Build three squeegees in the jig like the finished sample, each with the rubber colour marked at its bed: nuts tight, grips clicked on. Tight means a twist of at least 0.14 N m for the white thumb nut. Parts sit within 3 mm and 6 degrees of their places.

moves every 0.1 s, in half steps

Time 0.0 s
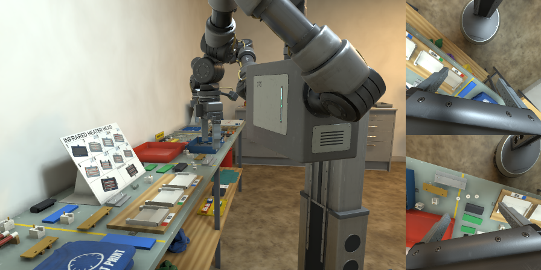C511 R494557613500600500527500404110e552466615 L507550456500600500527500404110e519444405

hold
R500494500 L500494500
R500480500e500482500 L500482500e500482500
R501468498e500466500 L501468498e498466499
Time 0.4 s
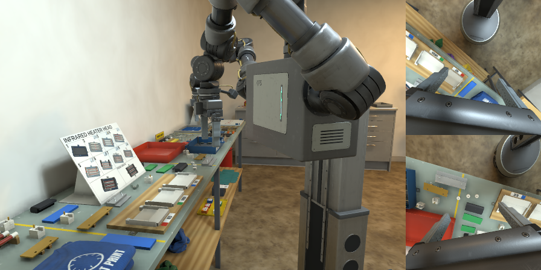C511 R494554613500600500527500404110e553465615 L507547457500600500527500404110e519442405

R501464498e499462502 L501464498e497462501
R501474498e499472502 L501474498e497472501
R500486500 L500488500
hold
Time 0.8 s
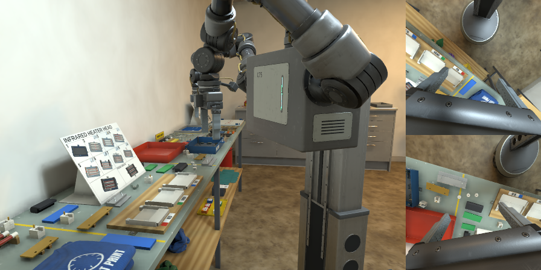C511 R494550613500600500527500404110e552459615 L507543456500600500527500404110e518436405

hold
hold
hold
hold
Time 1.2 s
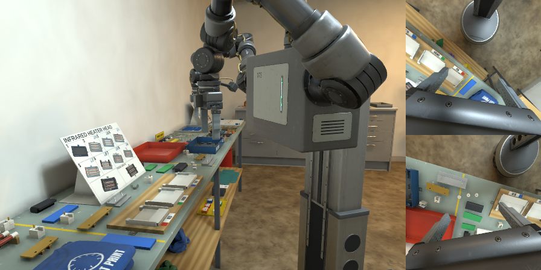C511 R494550613500600500527500404110e552459615 L507543457500600500527500404110e519437405

B506500500
B519500500
B535500500
B546500500
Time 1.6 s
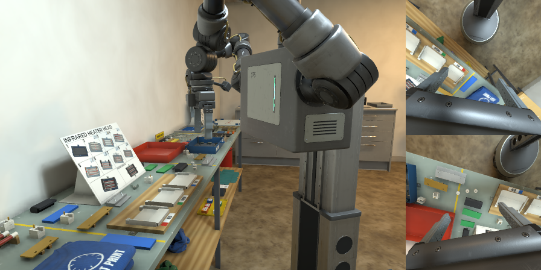C511 R486550611499600500527500404110e545459613 L499543454499600500527500404110e511436403

B550500500
B547500500
B538500500
B522500499
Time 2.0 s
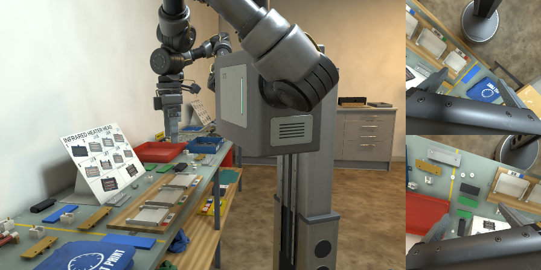C511 R465550605501600500527500404110e526459608 L478544448501600500528500404110e492437398

hold
hold
hold
hold
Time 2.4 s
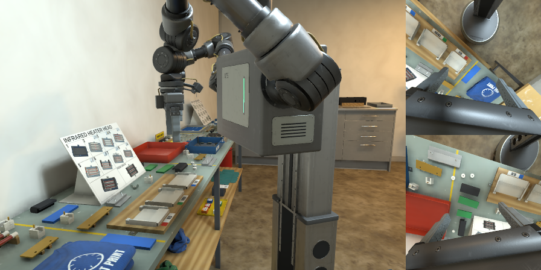C511 R468550606500600500527500404110e525459607 L480543449500600500527500404110e490437397

L493502497
hold
hold
hold
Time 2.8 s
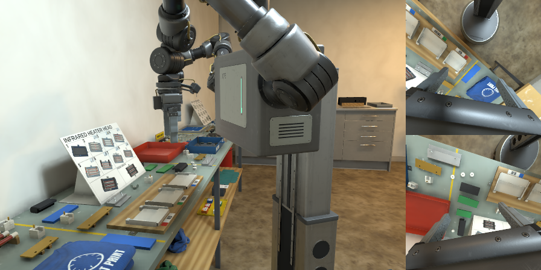C511 R466550605500600500527500404110e524459607 L479543449500600500527500404110e490437397

hold
R497502496
R486506491496498503500
R476514486493496506500
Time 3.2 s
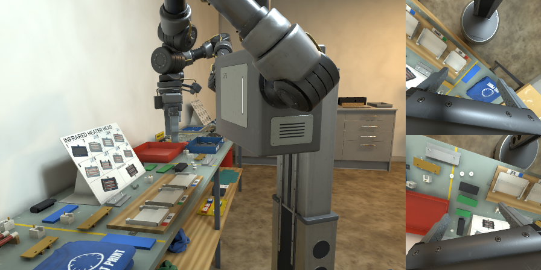C511 R465551604499600498528499404110e524460607 L479543449500600500527500404110e490436397

R466520479489492508500
R455524470488490512500e483544521
R440528458484488515500e477556525
R427530448481486517500e471564524
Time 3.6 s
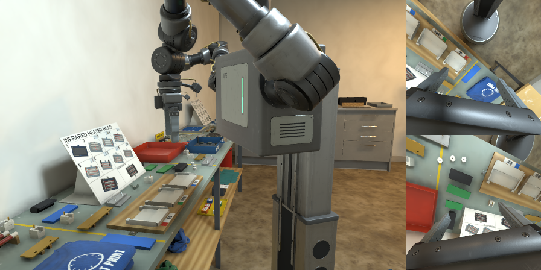C511 R454556597491599488536492407110e521468611 L480543449500600500527500404110e490436397

R413532437479484521500e463570522
R403528423477482525500e456574519
R393522408474480527500e444582516
R386512395473478529500e434584509
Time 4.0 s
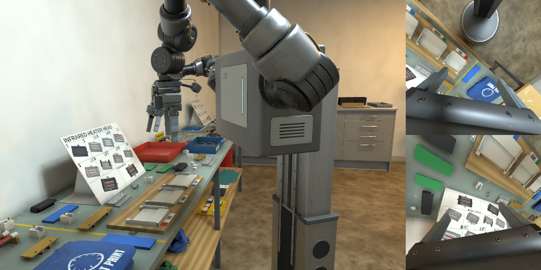C511 R434562581477592469550484415110e511483615 L479543449500600500527500404110e490437397

R377500380472476531500e422584501
R374488363475472535500e411582491
R374474350475466539500e404576479
R384466333477462540500e396574467
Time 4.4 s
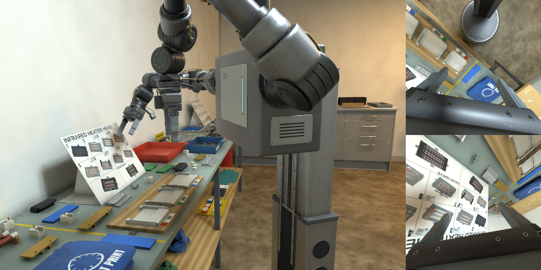C511 R408559552465577447571485431110e493501614 L479543449500600500527500404110e490436397

R431484328484452530500e392560458
R481506321492440516500e388542443
R514516325501434512500e386522433
R528512328507428512500e384504419
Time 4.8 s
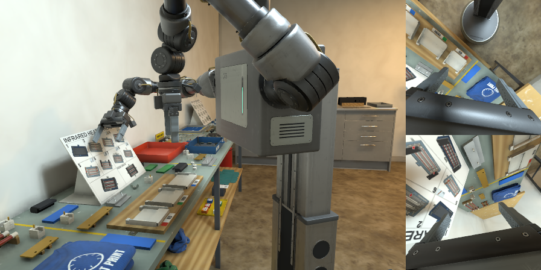C511 R404560516483571432594493468110e470510602 L479543449500600500527500404110e490437397

R534502344513428515500e388484410
R537492360516428517500e394462401
R539488384520432518500e411444398
R538486405524434520500e422428399
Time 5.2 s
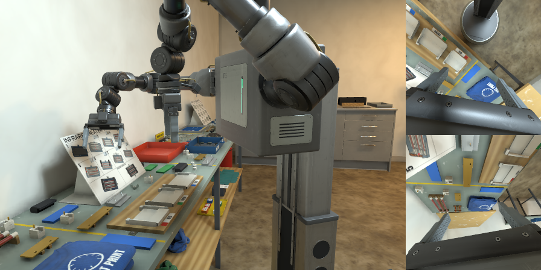C511 R411558489507579439598505518110e448504583 L479543448500600500527500404110e490436397

R534484428527438522500e437418399
R527480447529442523500e452408400
R518478466531448523500e468404403
R511478481532454522500e482402407
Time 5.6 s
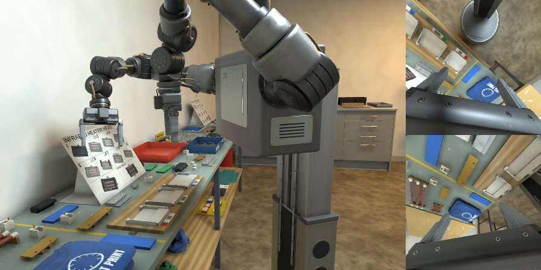C511 R416555479514591462581512557110e437485562 L479543448500600500527500404110e490437397

R505474494533460520500e492410414
R498470504531464519500e502414421
R495470511529470518500e510422432
R491470514527476517500e515430441
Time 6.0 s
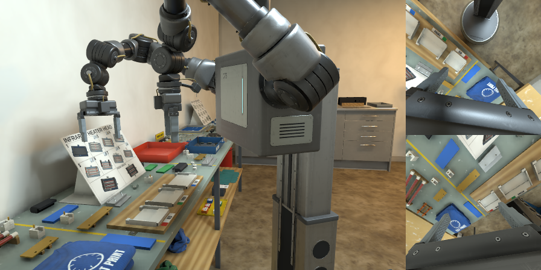C511 R416549480507599485563507577110e437467546 L479543448500600500527500404110e490437397

R491472514523482513500e516442448
R492476512519486511500e515452459
R492480512516488508500e514464467
R493486510511492505500e510474478
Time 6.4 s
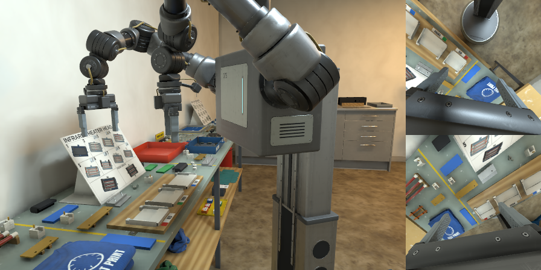C511 R414544482501600499555501584110e440457537 L479543449500600500527500404110e490436397

R497492505505496503500
hold
hold
hold
R521520488 L495510478500484500460
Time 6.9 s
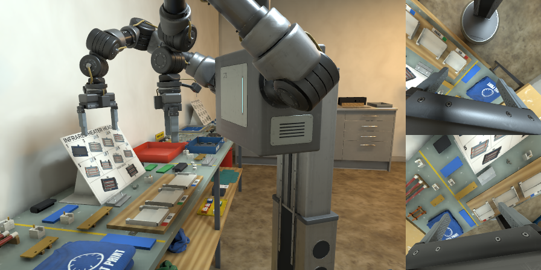C511 R414543483500600500554500584110e441455536 L479543449500600500527500404110e490436397

R545544475 L489520453500466500460
R564566462 L480534424500448500460
R575576454 L474540406500436500460
R582582453500500500500 L472546396500428500462e487534419
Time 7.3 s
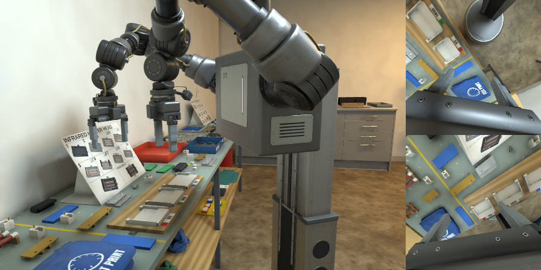C511 R426555476500600500554500584110e437462532 L476549435500600500558500418077e487441386

R584582453 L473546394500424500500e493534417
R588584455500500500500 L473548394500424500500e496538414
R585580456 L474546395500424500500
R580578458e488548422 L480548393499424502500
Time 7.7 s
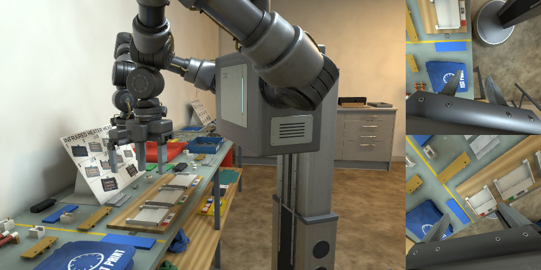C511 R443573467500600500554500584110e433472518 L470559413501600500592500460054e486449368

R569568462e494546424 L487548392499424502500e510560399
R551552471 L501548390498422499500e517576384
R533532482 L512546391500424500500e530580384
R517514492 L518546391499424502500e545582386
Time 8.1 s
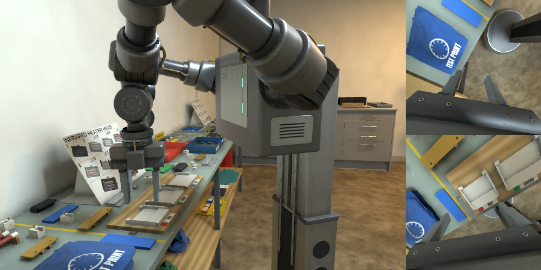C511 R454584460500600500554500584110e432480506 L469569391500600501599499514054e490463345

R507504499 L522548393497424501500e554576395
R502500501 L524546394498424499500e563578404
L522544398498426499500
L519542407500434500500
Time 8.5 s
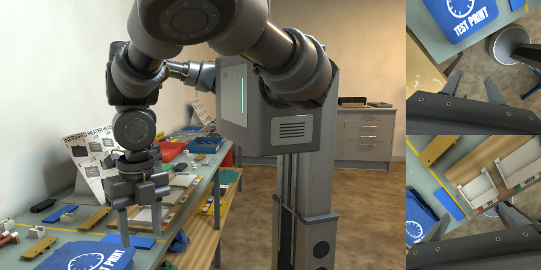C511 R455584460500600500554500584110e432481505 L473579369501600500577499564054e502479325

L515534421499446502500e561552445
L513524444497462501500e545544461
L507514466498474499500e525524479
L502506486
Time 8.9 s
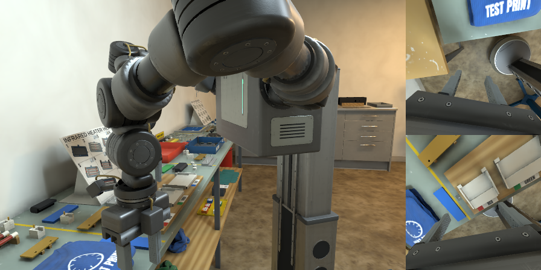C511 R455584460500600500554500584110e432481505 L476584356500600500555500584054e512487317

hold
hold
hold
hold
B500500499
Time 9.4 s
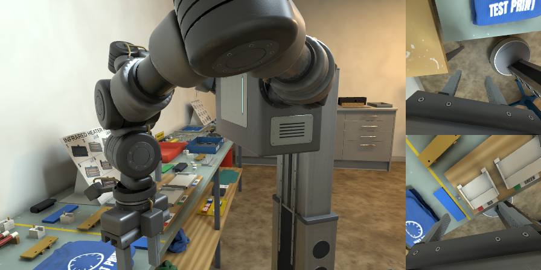C511 R455584460500600500554500584110e432481505 L476585356500600500553500585054e512487316

B500500495
B500500490
B500500484
B500500478
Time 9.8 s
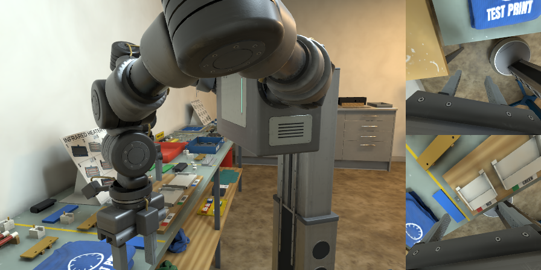C511 R455584463500600500556500583110e433481508 L473585358500600500556500583054e508487318

L499500502 B500500473
R501500503 B500500468
L499500502 B500500463
B500500457
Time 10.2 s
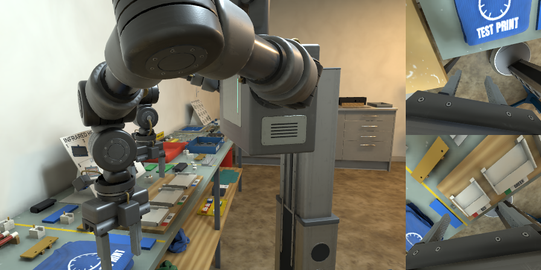C511 R455584472500600500564500577110e437481520 L463585366500600500563500577054e494487323

B500500453
B500500450
B500500445
B500500440
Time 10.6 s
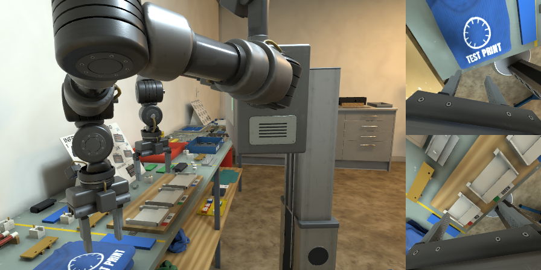C511 R457584488500600500575500566110e447481537 L449585382500600500574500567054e473487334

L499498502 B500500437
R501500503 B500500433
B500500429
B500500426
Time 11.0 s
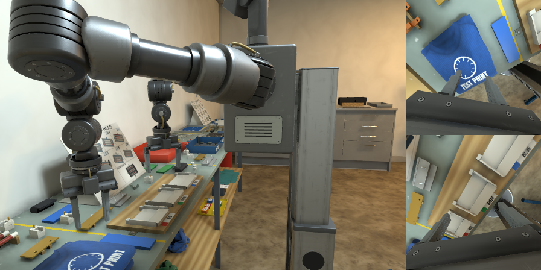C511 R464585508500600500587500550110e464481558 L434585405500600500586500550054e448487354

B500500425
L502500501 B500500420
B500500419
B500500418
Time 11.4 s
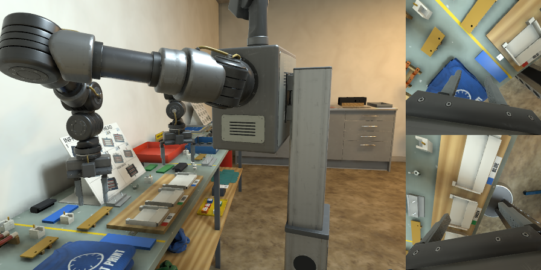C511 R476585528500600500596500528110e488481577 L424585436500600500596500529054e425487382

B500500416
B500500414
B500500413
B500500413
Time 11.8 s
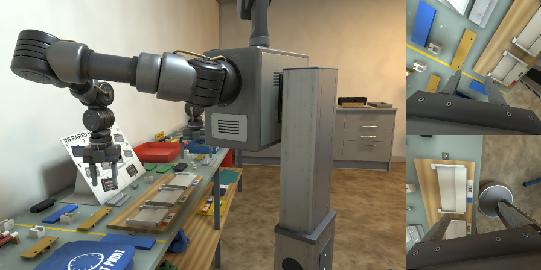C511 R495585546500600500600500503110e519481591 L420585471500600500600500503054e408487418

B500500413
B500500413
B500500414
B500500415
